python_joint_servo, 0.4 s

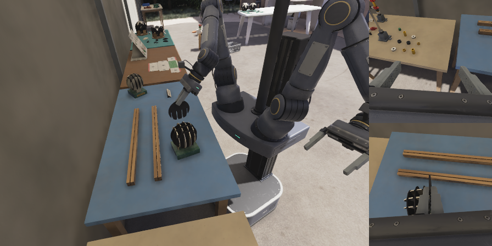R joints -41 9 1 123 114 -50 88, 420 -88 266, 65 -10 -75, -14 -99 1, 2. L joints 59 -16 -42 131 54 74 35, 190 430 246, 88 -6 -47, -13 -98 -13, 110. Torso joints 483. Base. Camera 717 562 694, -35 -71 -61, -87 49 -7
right.servo_j([-0.708, 0.163, 0.016, 2.152, 1.996, -0.871, 1.534])
right.gripper.move(0.002)
left.servo_j([1.029, -0.286, -0.729, 2.295, 0.948, 1.298, 0.604])
left.gripper.move(0.110)
torso.move(0.483)
base.move(0.000, 0.000, 0.000)

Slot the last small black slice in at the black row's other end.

right.servo_j([-0.704, 0.170, 0.010, 2.169, 1.970, -0.848, 1.566])
right.gripper.move(0.000)
